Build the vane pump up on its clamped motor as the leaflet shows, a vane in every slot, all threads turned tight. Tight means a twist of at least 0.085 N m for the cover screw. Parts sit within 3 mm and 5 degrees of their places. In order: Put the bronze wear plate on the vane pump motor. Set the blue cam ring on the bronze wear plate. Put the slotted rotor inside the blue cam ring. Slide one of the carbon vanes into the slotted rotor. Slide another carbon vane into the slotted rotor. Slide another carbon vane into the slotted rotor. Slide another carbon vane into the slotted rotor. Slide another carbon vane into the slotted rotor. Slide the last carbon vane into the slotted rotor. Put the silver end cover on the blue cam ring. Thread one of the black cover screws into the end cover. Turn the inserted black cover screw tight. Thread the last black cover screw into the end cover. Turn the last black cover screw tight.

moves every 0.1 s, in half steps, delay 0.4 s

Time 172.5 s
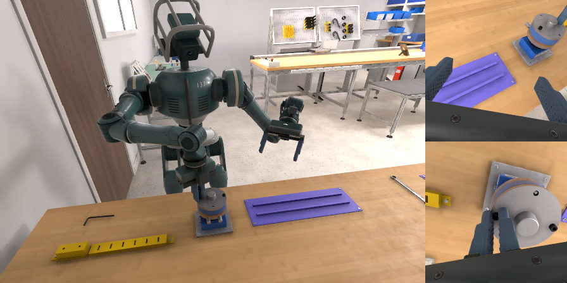C529 R484619377500600500588500548009e415570410 L551603406459558430414500551110e574626496

R500500500500612500500
R500500500502610499500e504512500
R500500500502610499500
R500500500500612500500
R501500502500612500500
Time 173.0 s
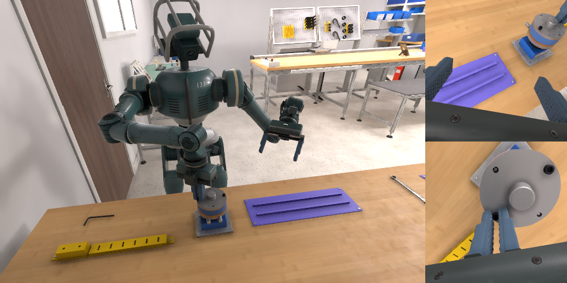C529 R484620377500600500586500449009e416570410 L551603406459558430414500551110e574626496

R501500502500612500500
R500500500500610500500
R500500500500610500500
R500500500500612500500
R500500500500610500500
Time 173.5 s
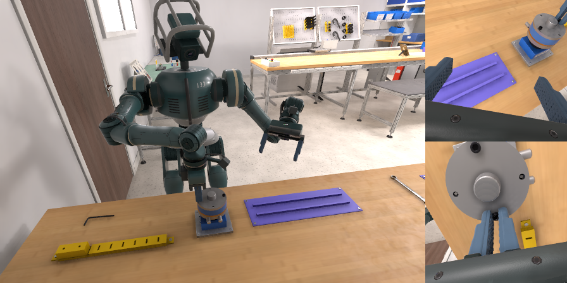C529 R484620377500600500501500400009e416572410 L551603406459558430414500551110e574626496

R501500502500610500500
R501500502500610500500
R500500500500612500500
R500500500500610500500
R500500500500612500500
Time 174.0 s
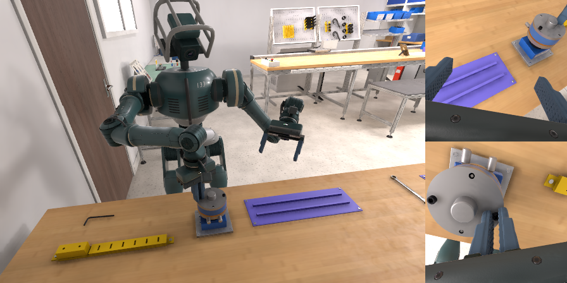C529 R484620377500600500415500447009e416574410 L551603406459558430414500551110e574626496

R500500500500612500500
R500500500500610500500e504514502
R500500500500610500500
R500500500500612500500
R501500502500612500500
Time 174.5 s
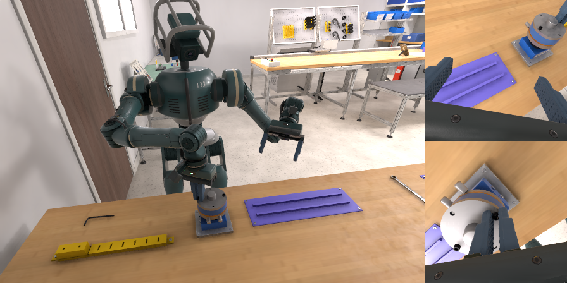C529 R484620377500600500411500546009e416575410 L551603406459558430414500551110e574626496

R501500502500604500500
R501500502500570500500
R500500500500534500510
R500500500500512500508
hold
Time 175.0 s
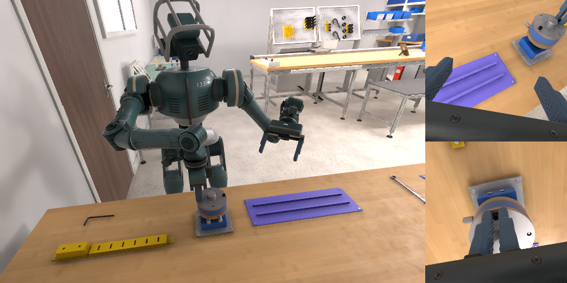C529 R484620377500600500494500600009e417578410 L551603406459558430414500551110e574626496

R500500500
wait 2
R500500500500454500500
R500500500500408500500
R500498500500392500500
R500498500500390500500
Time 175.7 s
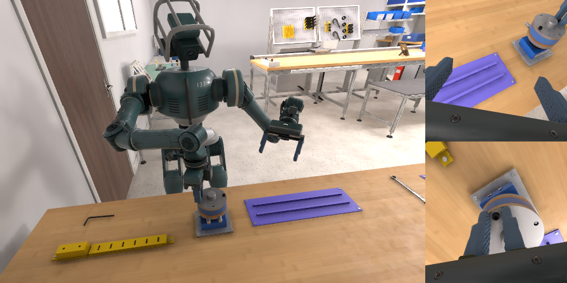C529 R484620377500600500518500598017e417579411 L551603406459558430414500551110e574626496

R500500500500388500500
R499500498500390500500
R500498500500390500500
R500498500500388500500
R500500500500390500500
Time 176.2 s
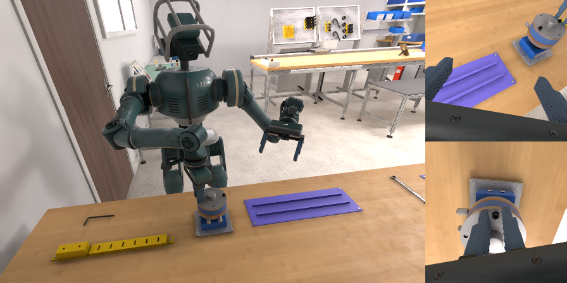C529 R484619377500600500447500585017e417577410 L551603406459558430414500551110e574626496

R500500500500390500500
R500500500500390500500
R500498500500388500500
R500500500500388500500
R500500500500390500500
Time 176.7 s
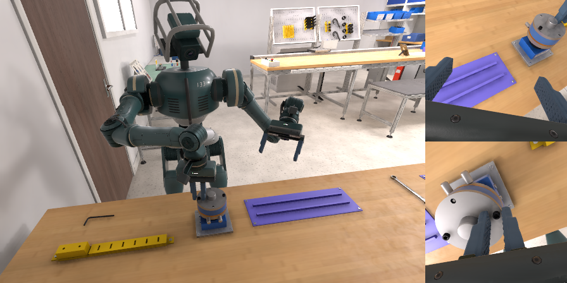C529 R484619377500600500400500499017e416574410 L551603406459558430414500551110e574626496

R500500500500388500500e500502500
R500498500500388500500
R500500500500390500500
R500498500500388500500
R500498500500388500500
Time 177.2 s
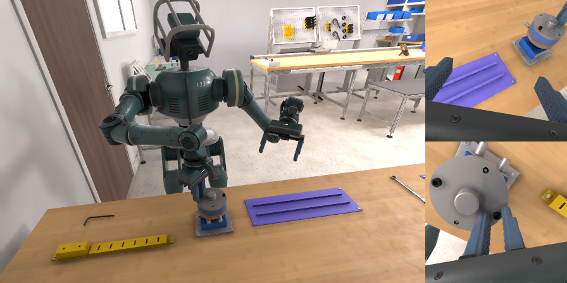C529 R484619377500600500449500414017e416572410 L551603406459558430414500551110e574626496

R500500500500390500500
R500500500500390500500
R500500500500396500500
R500500500500434500500
R500500500
